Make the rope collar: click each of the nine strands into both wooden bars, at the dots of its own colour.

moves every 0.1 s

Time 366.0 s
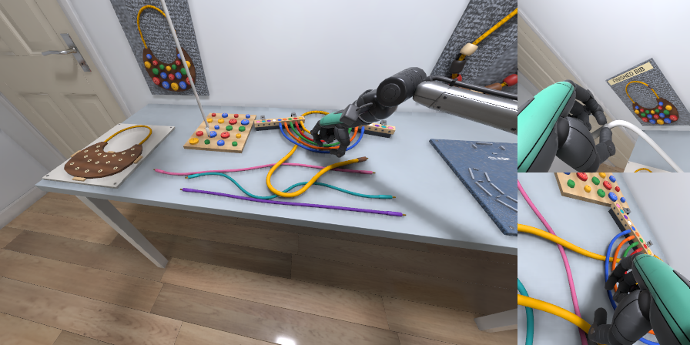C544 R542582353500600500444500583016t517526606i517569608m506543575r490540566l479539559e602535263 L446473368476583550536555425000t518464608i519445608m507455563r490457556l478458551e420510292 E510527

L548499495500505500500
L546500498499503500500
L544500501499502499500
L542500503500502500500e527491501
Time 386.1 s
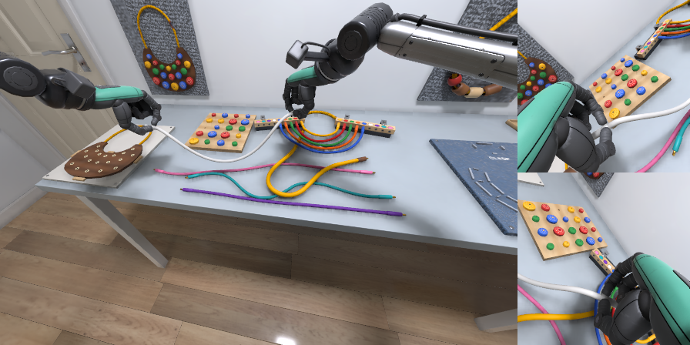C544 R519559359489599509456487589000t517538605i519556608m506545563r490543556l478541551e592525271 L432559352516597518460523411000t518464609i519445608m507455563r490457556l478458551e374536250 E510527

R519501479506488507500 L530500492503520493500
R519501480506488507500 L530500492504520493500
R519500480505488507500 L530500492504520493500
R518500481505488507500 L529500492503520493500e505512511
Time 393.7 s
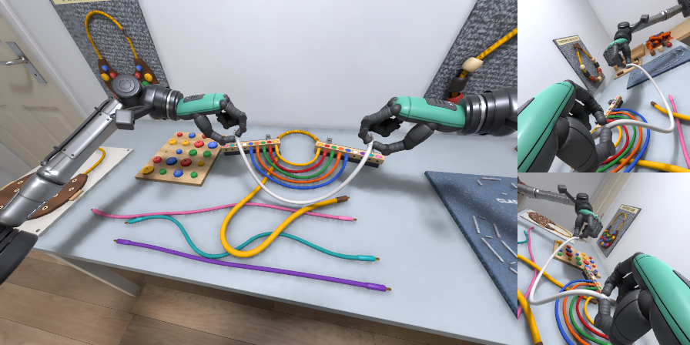C544 R549558326446582518427444538000t517538605i519556608m506545563r490543556l478541551e621547233 L486559337557582494418557490000t518464609i519445608m507455563r490457556l478458551e396562275 E510527

R503511508 L500511508
R506522515 L500522516
R509530521 L500530524
R510537525 L501536528t503471477i505524482
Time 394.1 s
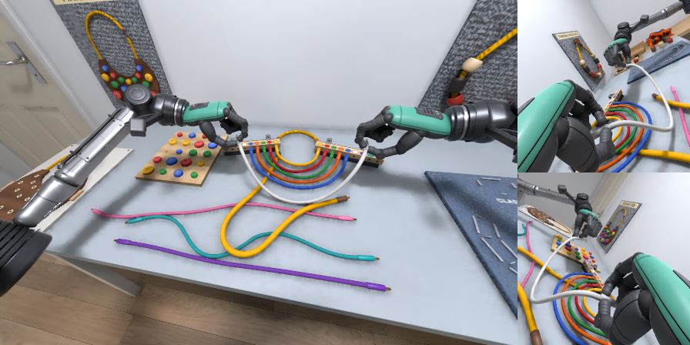C544 R552566331446582518427444538000t517538605i519556608m506545563r490543556l478541551e619551237 L486567343557582493418557490000t518464609i519445608m507455563r490457556l478458551e400565278 E510527

R511538527 L501538529
R511538526e485513521 L501538528
R511536525e484511521 L500536527
R509530521e485510519 L500529523
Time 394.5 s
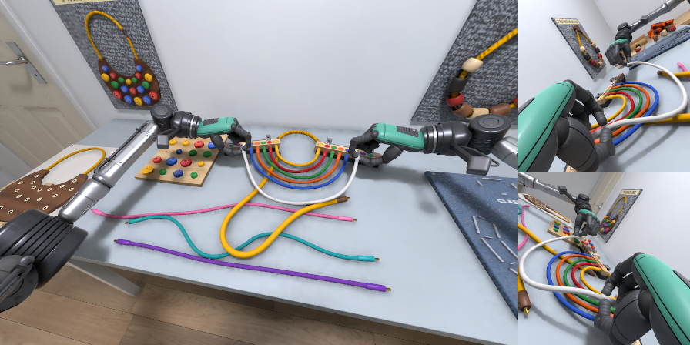C544 R556582342445582517427443538000t517538605i519556608m506545563r490543556l478541551e613557245 L486583355557582493418557490000t518464609i519446608m507455563r490457556l478458551e409568282 E510527

R507524517e487509516 L500524519
R505515511 L500515512
R503508506 L499508507
R501503502 L499502502
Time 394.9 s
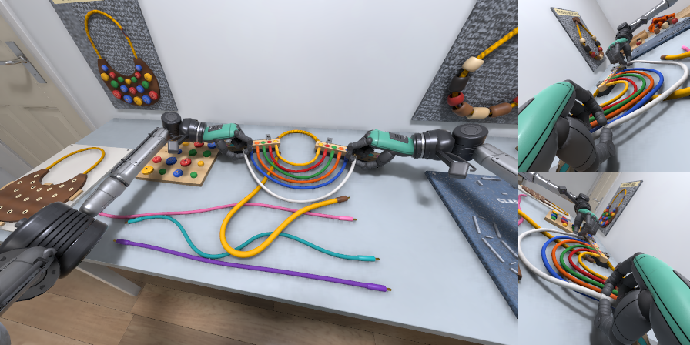C544 R558589347446582517427443538000t517538605i519556608m506545563r490543556l478541551e609559249 L486590360557582493418556490000t518464609i519446608m507455563r490457556l478458551e415569285 E510527

hold
L500500500
hold
hold
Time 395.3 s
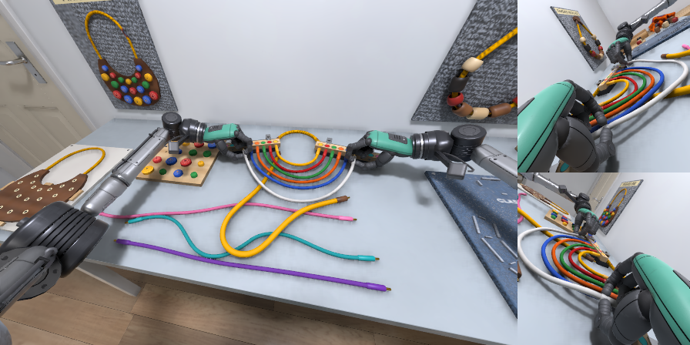C544 R558589347446582518427444538000t517538605i519556608m506545563r490543556l478541551e608559250 L486590361557582494418556490000t518464609i519446608m507455563r490457556l478458551e415569285 E510527

hold
hold
hold
hold
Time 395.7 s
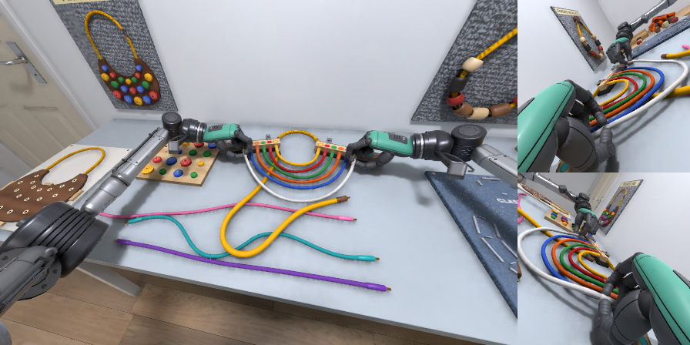C544 R558589347446582518427444538000t517538605i519556608m506545563r490543556l478541551e608559250 L486590361557582494418556490000t518464609i519446608m507455563r490457556l478458551e415569285 E510527

hold
hold
hold
hold
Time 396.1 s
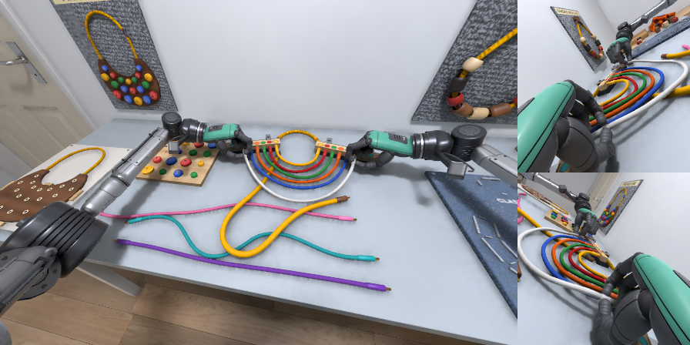C544 R558589347446582518427444538000t517538605i519556608m506545563r490543556l478541551e608559250 L486590361557582494418556490000t518464609i519446608m507455563r490457556l478458551e415569285 E510527

hold
hold
hold
hold
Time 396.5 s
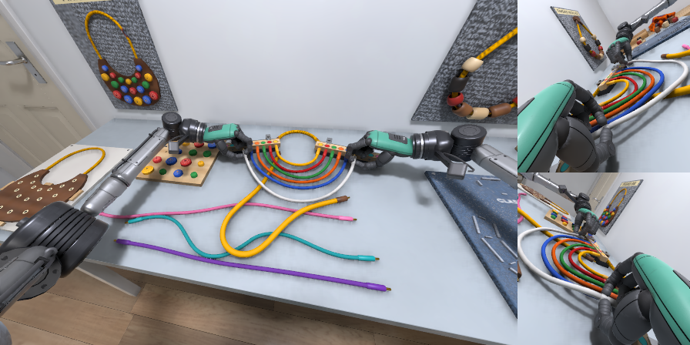C544 R558589347446582518427444538000t517538605i519556608m506545563r490543556l478541551e608559250 L486590361557582494418556490000t518464609i519446608m507455563r490457556l478458551e415569285 E510527

hold
hold
hold
hold
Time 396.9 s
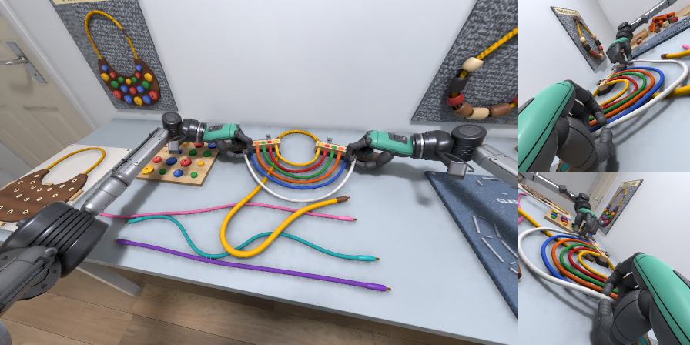C544 R558589347446582518427444538000t517538605i519556608m506545563r490543556l478541551e608559250 L486590361557582494418556490000t518464609i519446608m507455563r490457556l478458551e415569285 E510527

hold
hold
hold
hold
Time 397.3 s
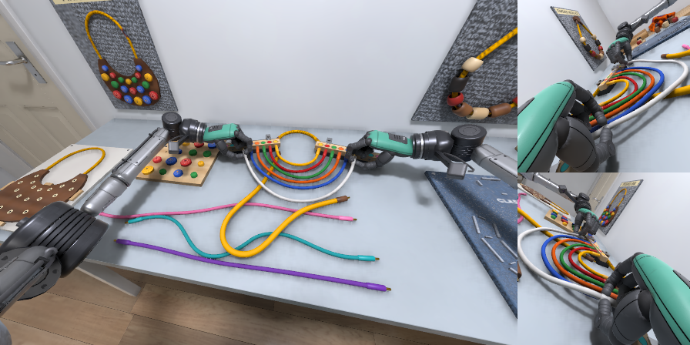C544 R558589347446582518427444538000t517538605i519556608m506545563r490543556l478541551e608559250 L486590361557582494418556490000t518464609i519446608m507455563r490457556l478458551e415569285 E510527

hold
hold
hold
hold
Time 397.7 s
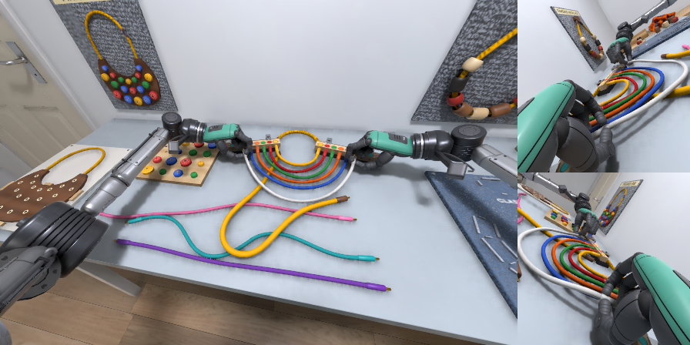C544 R558589347446582518427444538000t517538605i519556608m506545563r490543556l478541551e608559250 L486590361557582494418556490000t518464609i519446608m507455563r490457556l478458551e415569285 E510527

hold
hold
hold
hold
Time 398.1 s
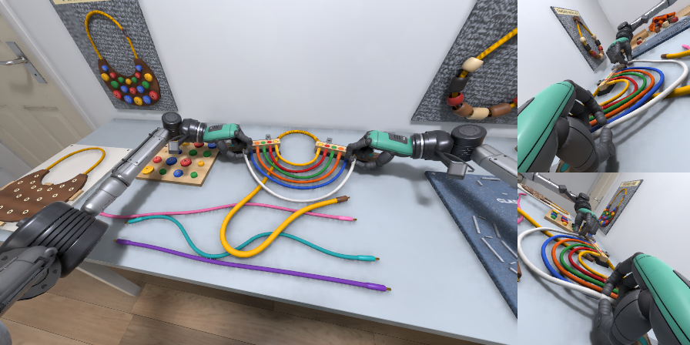C544 R558589347446582518427444538000t517538605i519556608m506545563r490543556l478541551e608559250 L486590361557582494418556490000t518464609i519446608m507455563r490457556l478458551e415569285 E510527

hold
hold
hold
hold
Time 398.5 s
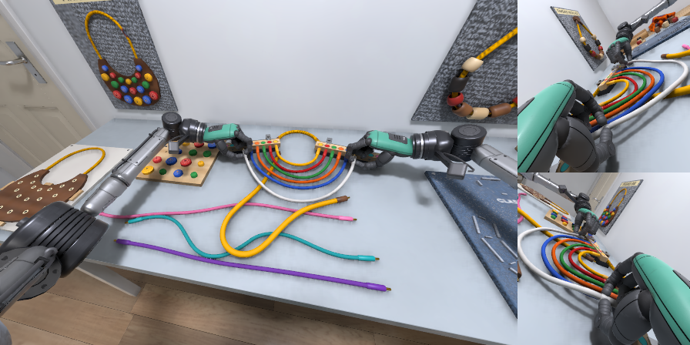C544 R558589347446582518427444538000t517538605i519556608m506545563r490543556l478541551e608559250 L486590361557582494418556490000t518464609i519446608m507455563r490457556l478458551e415569285 E510527

hold
hold
hold
hold
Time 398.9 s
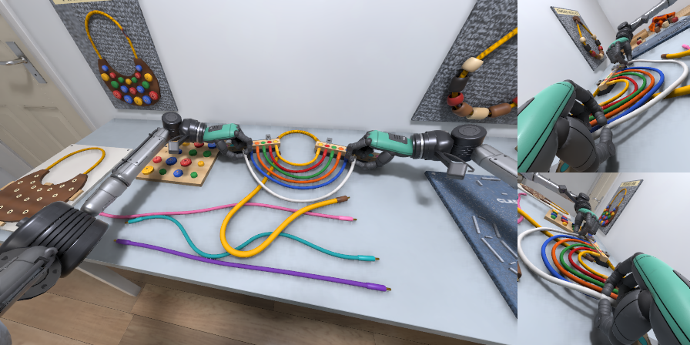C544 R558589347446582518427444538000t517538605i519556608m506545563r490543556l478541551e608559250 L486590361557582494418556490000t518464609i519446608m507455563r490457556l478458551e415569285 E510527

hold
hold
hold
hold
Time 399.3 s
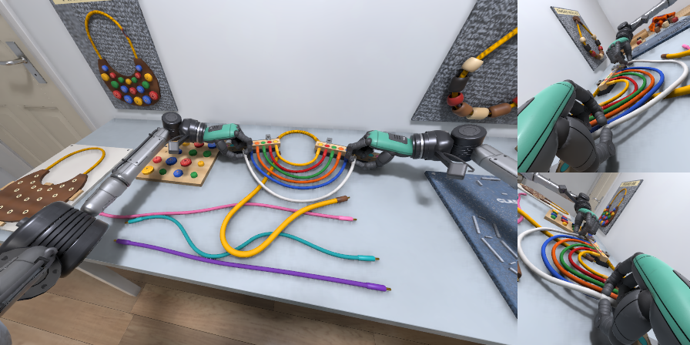C544 R558589347446582518427444538000t517538605i519556608m506545563r490543556l478541551e608559250 L486590361557582494418556490000t518464609i519446608m507455563r490457556l478458551e415569285 E510527

hold
hold
hold
hold
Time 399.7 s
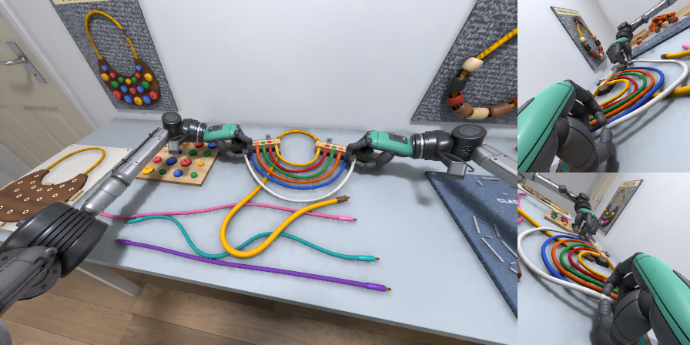C544 R558589347446582518427444538000t517538605i519556608m506545563r490543556l478541551e608559250 L486590361557582494418556490000t518464609i519446608m507455563r490457556l478458551e415569285 E510527

hold
hold
hold
hold
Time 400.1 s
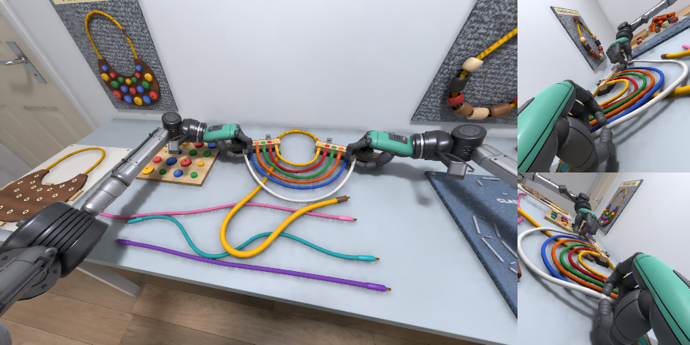C544 R558589347446582518427444538000t517538605i519556608m506545563r490543556l478541551e608559250 L486590361557582494418556490000t518464609i519446608m507455563r490457556l478458551e415569285 E510527

hold
hold
hold
hold
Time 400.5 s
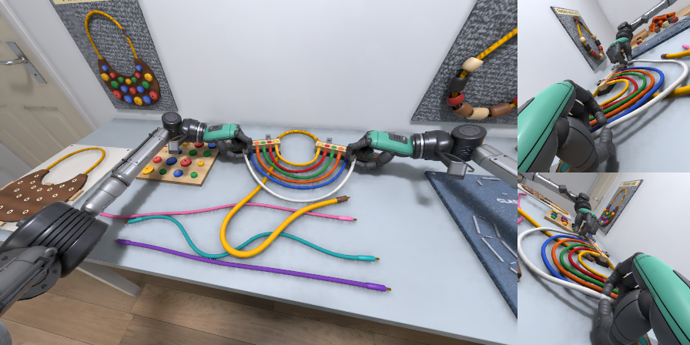C544 R558589347446582518427444538000t517538605i519556608m506545563r490543556l478541551e608559250 L486590361557582494418556490000t518464609i519446608m507455563r490457556l478458551e415569285 E510527

hold
hold
hold
hold
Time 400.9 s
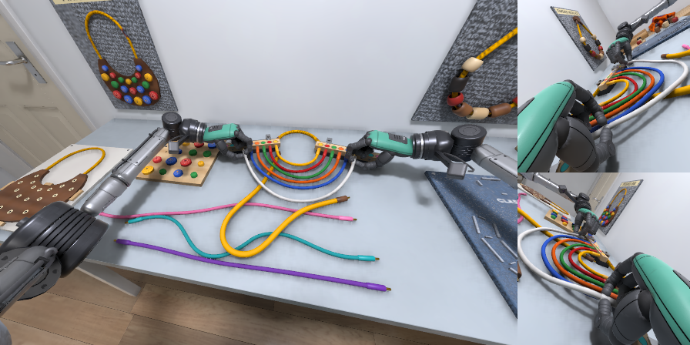C544 R558589347446582518427444538000t517538605i519556608m506545563r490543556l478541551e608559250 L486590361557582494418556490000t518464609i519446608m507455563r490457556l478458551e415569285 E510527

hold
hold
hold
hold
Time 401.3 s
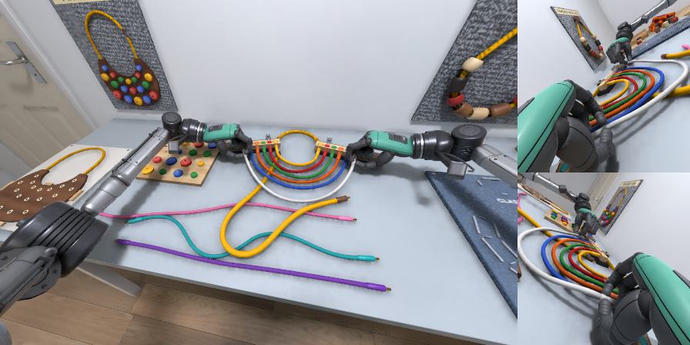C544 R558589347446582518427444538000t517538605i519556608m506545563r490543556l478541551e608559250 L486590361557582494418556490000t518464609i519446608m507455563r490457556l478458551e415569285 E510527

hold
hold
hold
hold
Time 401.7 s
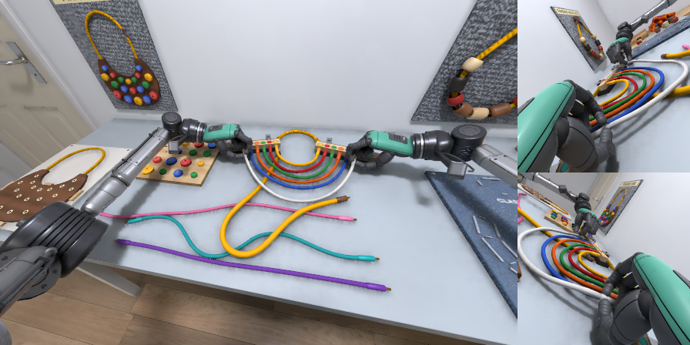C544 R558589347446582518427444538000t517538605i519556608m506545563r490543556l478541551e608559250 L486590361557582494418556490000t518464609i519446608m507455563r490457556l478458551e415569285 E510527

hold
hold
hold
hold
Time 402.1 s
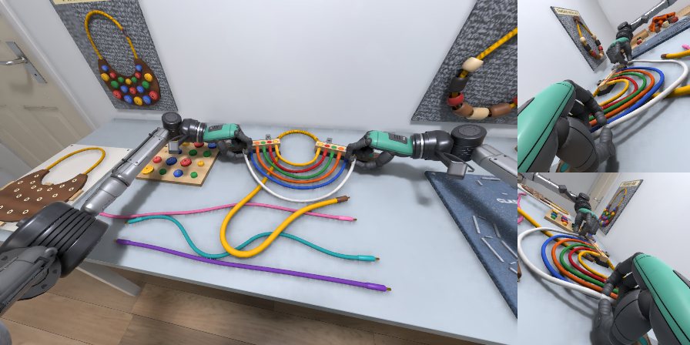C544 R558589347446582518427444538000t517538605i519556608m506545563r490543556l478541551e608559250 L486590361557582494418556490000t518464609i519446608m507455563r490457556l478458551e415569285 E510527

hold
hold
hold
hold
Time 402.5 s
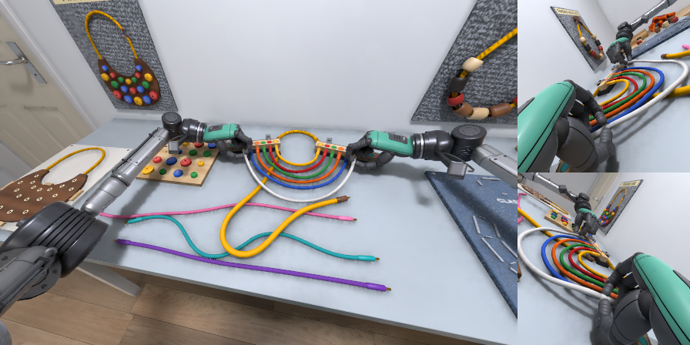C544 R558589347446582518427444538000t517538605i519556608m506545563r490543556l478541551e608559250 L486590361557582494418556490000t518464609i519446608m507455563r490457556l478458551e415569285 E510527

hold
hold
hold
hold
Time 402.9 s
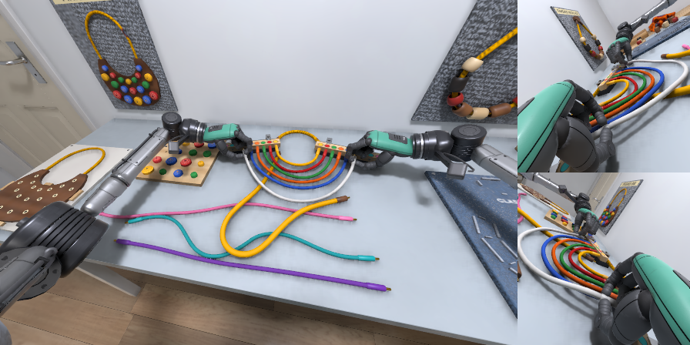C544 R558589347446582518427444538000t517538605i519556608m506545563r490543556l478541551e608559250 L486590361557582494418556490000t518464609i519446608m507455563r490457556l478458551e415569285 E510527

hold
hold
hold
hold
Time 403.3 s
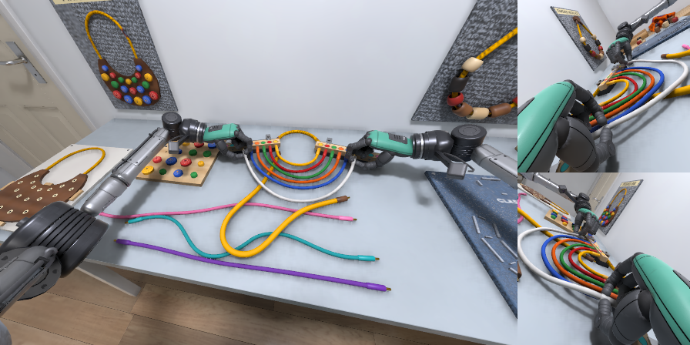C544 R558589347446582518427444538000t517538605i519556608m506545563r490543556l478541551e608559250 L486590361557582494418556490000t518464609i519446608m507455563r490457556l478458551e415569285 E510527

hold
hold
hold
hold
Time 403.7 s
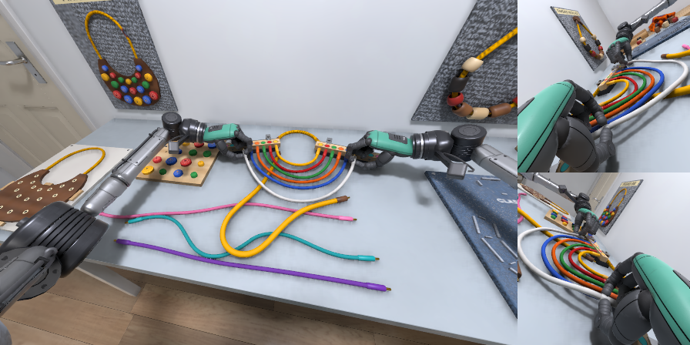C544 R558589347446582518427444538000t517538605i519556608m506545563r490543556l478541551e608559250 L486590361557582494418556490000t518464609i519446608m507455563r490457556l478458551e415569285 E510527

hold
hold
hold
hold
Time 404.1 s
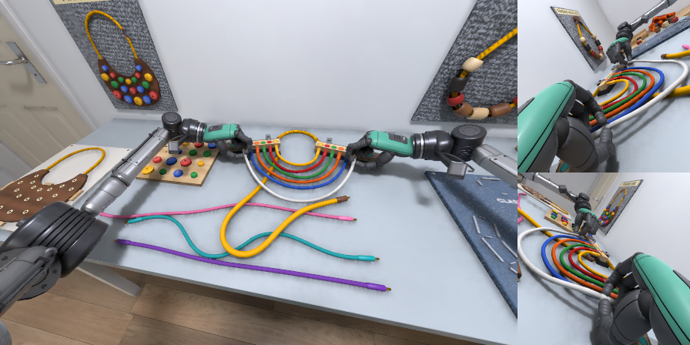C544 R558589347446582518427444538000t517538605i519556608m506545563r490543556l478541551e608559250 L486590361557582494418556490000t518464609i519446608m507455563r490457556l478458551e415569285 E510527

hold
hold
hold
hold
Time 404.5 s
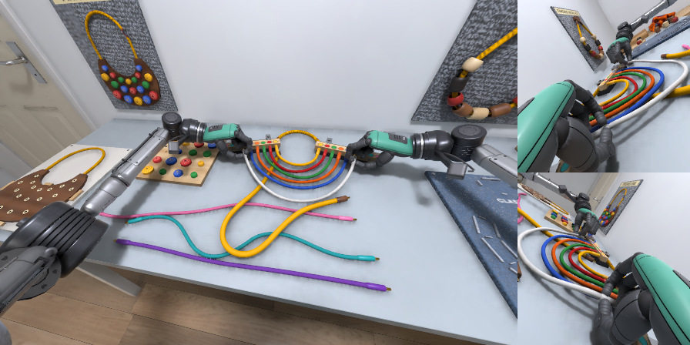C544 R558589347446582518427444538000t517538605i519556608m506545563r490543556l478541551e608559250 L486590361557582494418556490000t518464609i519446608m507455563r490457556l478458551e415569285 E510527

hold
hold
hold
hold
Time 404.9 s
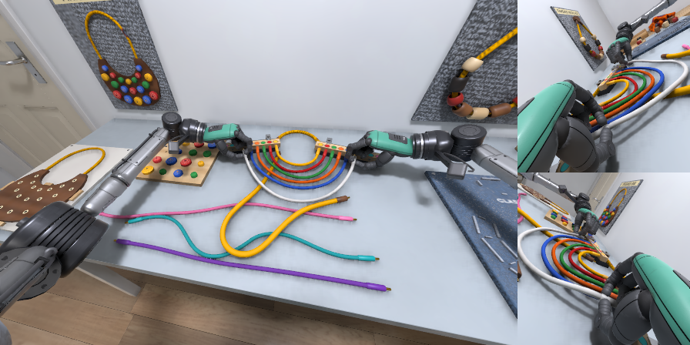C544 R558589347446582518427444538000t517538605i519556608m506545563r490543556l478541551e608559250 L486590361557582494418556490000t518464609i519446608m507455563r490457556l478458551e415569285 E510527

hold
hold
hold
hold
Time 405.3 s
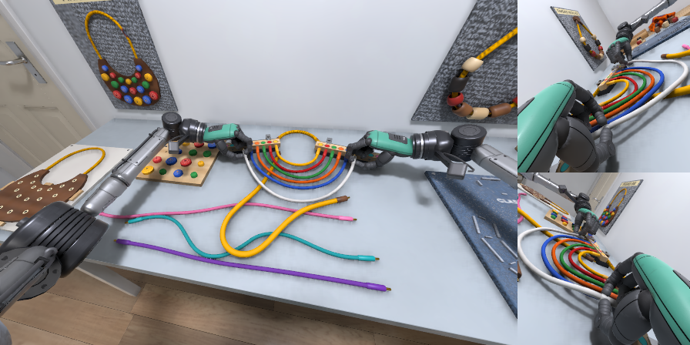C544 R558589347446582518427444538000t517538605i519556608m506545563r490543556l478541551e608559250 L486590361557582494418556490000t518464609i519446608m507455563r490457556l478458551e415569285 E510527

hold
hold
hold
hold
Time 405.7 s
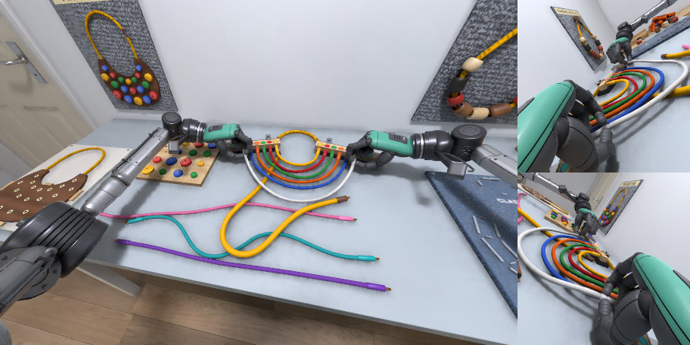C544 R558589347446582518427444538000t517538605i519556608m506545563r490543556l478541551e608559250 L486590361557582494418556490000t518464609i519446608m507455563r490457556l478458551e415569285 E510527

hold
hold
hold
hold
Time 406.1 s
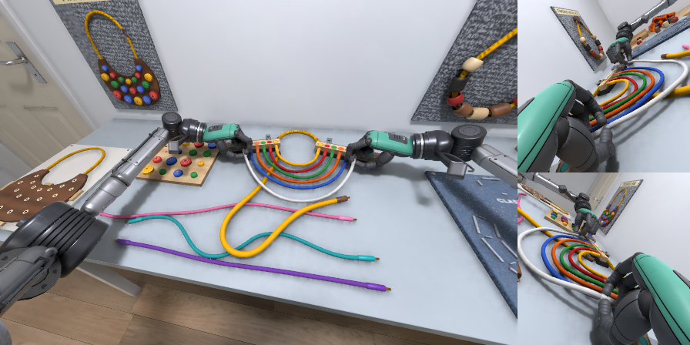C544 R558589347446582518427444538000t517538605i519556608m506545563r490543556l478541551e608559250 L486590361557582494418556490000t518464609i519446608m507455563r490457556l478458551e415569285 E510527

hold
hold
hold
hold
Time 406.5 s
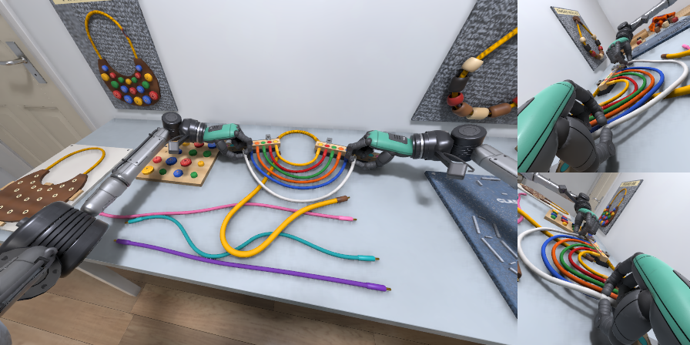C544 R558589347446582518427444538000t517538605i519556608m506545563r490543556l478541551e608559250 L486590361557582494418556490000t518464609i519446608m507455563r490457556l478458551e415569285 E510527

hold
hold
hold
hold
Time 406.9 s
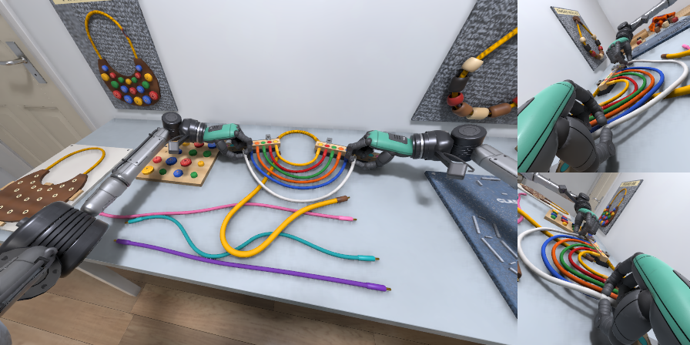C544 R558589347446582518427444538000t517538605i519556608m506545563r490543556l478541551e608559250 L486590361557582494418556490000t518464609i519446608m507455563r490457556l478458551e415569285 E510527

hold
hold
hold
hold
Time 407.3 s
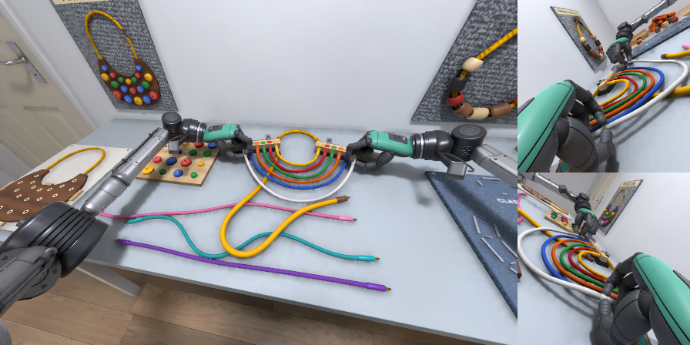C544 R558589347446582518427444538000t517538605i519556608m506545563r490543556l478541551e608559250 L486590361557582494418556490000t518464609i519446608m507455563r490457556l478458551e415569285 E510527

hold
hold
hold
hold
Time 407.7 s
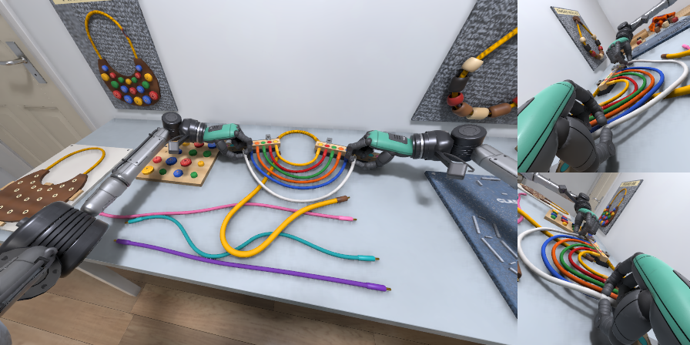C544 R558589347446582518427444538000t517538605i519556608m506545563r490543556l478541551e608559250 L486590361557582494418556490000t518464609i519446608m507455563r490457556l478458551e415569285 E510527

hold
hold
hold
hold
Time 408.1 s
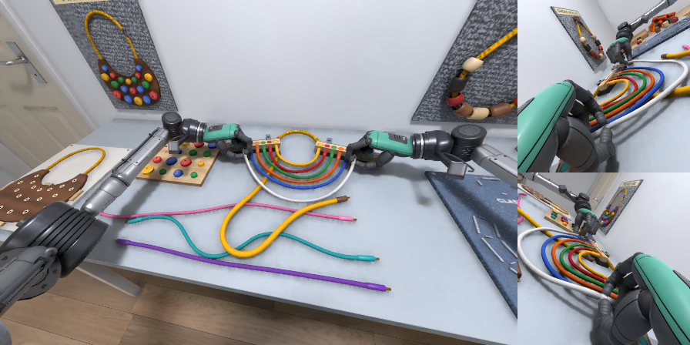C544 R558589347446582518427444538000t517538605i519556608m506545563r490543556l478541551e608559250 L486590361557582494418556490000t518464609i519446608m507455563r490457556l478458551e415569285 E510527

hold
hold
hold
hold
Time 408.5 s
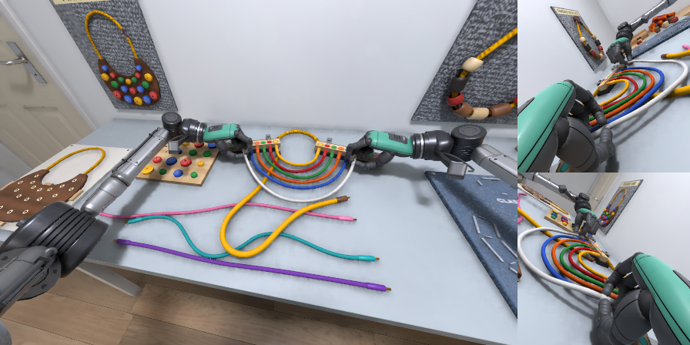C544 R558589347446582518427444538000t517538605i519556608m506545563r490543556l478541551e608559250 L486590361557582494418556490000t518464609i519446608m507455563r490457556l478458551e415569285 E510527

hold
hold
hold
hold
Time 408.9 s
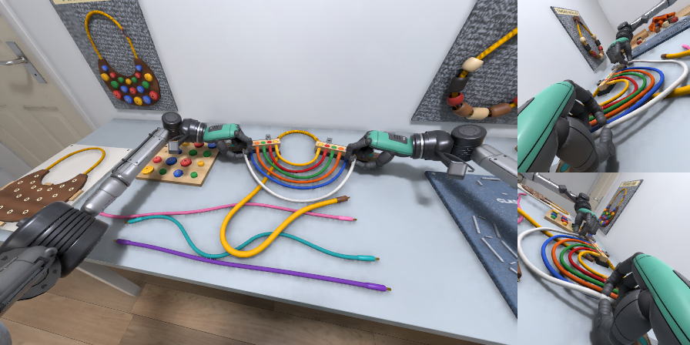C544 R558589347446582518427444538000t517538605i519556608m506545563r490543556l478541551e608559250 L486590361557582494418556490000t518464609i519446608m507455563r490457556l478458551e415569285 E510527

hold
hold
hold
hold
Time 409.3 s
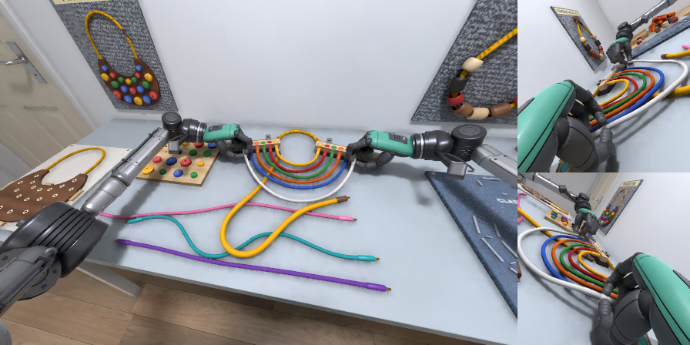C544 R558589347446582518427444538000t517538605i519556608m506545563r490543556l478541551e608559250 L486590361557582494418556490000t518464609i519446608m507455563r490457556l478458551e415569285 E510527

hold
hold
hold
hold
